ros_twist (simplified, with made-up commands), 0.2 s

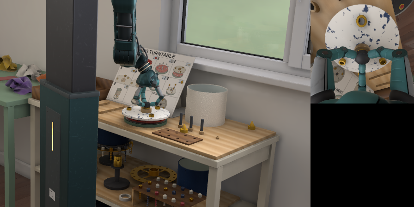R 376 253 865, 0 0 -100, -68 74 0, 30, tips 0 -24 135, 20 12 135, -20 11 136. Base. Camera -869 -1530 1449, 57 78 -25, 82 -57 6

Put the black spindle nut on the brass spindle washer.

twist: {linear: {x: 0.000, y: 0.000, z: 0.000}, angular: {x: 0.00, y: -0.02, z: -1.73}}
gripper: {position: 0.015}
thumb: {thumb_x: 0.000, thumb_y: -0.017, thumb_z: 0.011}
index: {index_x: 0.013, index_y: 0.020, index_z: 0.012}
middle: {middle_x: -0.020, middle_y: 0.025, middle_z: 0.020}
cmd_vel: {linear: {x: 0.000, y: 0.000}, angular: {z: 0.00}}
